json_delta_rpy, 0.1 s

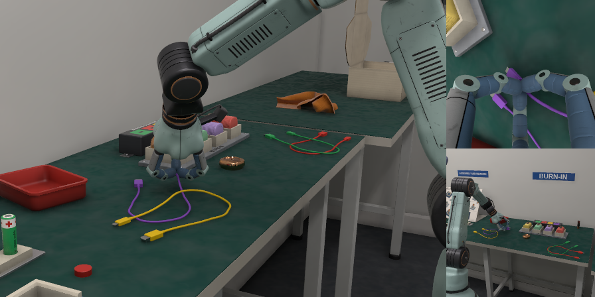R 503 -42 29, 29 -46 -84, -45 70 -55, 0, tips 0 -6 131, 8 4 132, -8 4 132. Base. Camera -41 950 381, 40 -88 -26, -91 -42 3

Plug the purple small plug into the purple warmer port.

{"arm": {"position": {"x": -1.0, "y": 1.7, "z": 6.0}, "index": {"index_x": -0.6, "index_y": -0.5, "index_z": -0.9}}}
